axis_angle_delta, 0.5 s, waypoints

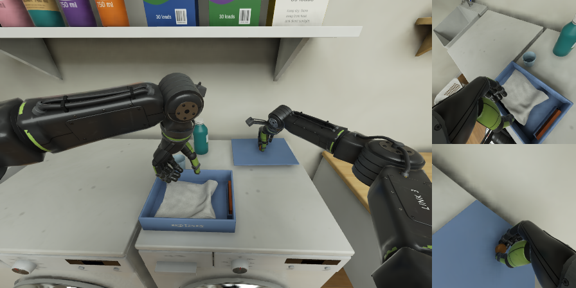R 649 -429 898, -1 -1 -100, 95 -32 -1, 15, tips 16 31 126, 22 63 127, 4 59 126, -12 75 121, -28 76 109. L 450 -59 1030, -8 -35 -93, -58 -74 33, 42, tips 15 -18 124, 21 -76 125, 4 -76 125, -12 -73 122, -27 -78 109. Base. Camera 110 -32 1338, 79 -25 -56, -31 -95 0

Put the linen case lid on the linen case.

right position: -8.2 4.7 7.0; rotation: -0.13 -0.97 -0.19 0.1; gripper: 0.0; thumb: -0.1 1.6 -0.4; index: -0.1 -0.9 -0.2; middle: 0.1 -1.2 -0.6; ring: 0.0 0.0 0.0
left position: -0.1 13.1 0.8; rotation: 0.74 -0.25 -0.62 7.5; gripper: 4.4; thumb: 0.0 0.1 0.0; index: 0.0 -0.1 0.0; middle: 0.0 -0.1 0.0; ring: -0.1 -0.4 0.0; little: 0.0 -0.2 0.0
